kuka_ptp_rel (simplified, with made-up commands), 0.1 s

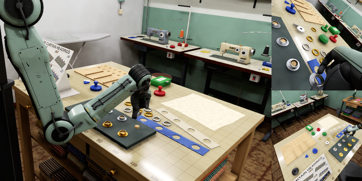R joints -37 7 119 30 -100 -42, 365 356 76, 0 1 -100, -2 100 1, 22, tips 22 28 129, 23 84 131, 8 54 76, -13 51 67. Torso joints 704. Base. Camera 540 -622 595, -18 91 -37, 97 22 7

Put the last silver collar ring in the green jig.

PTP_REL {A1 0.58, A2 -0.06, A3 -0.03, A4 0.24, A5 -0.16, A6 -0.47}
GRIP(6.1)
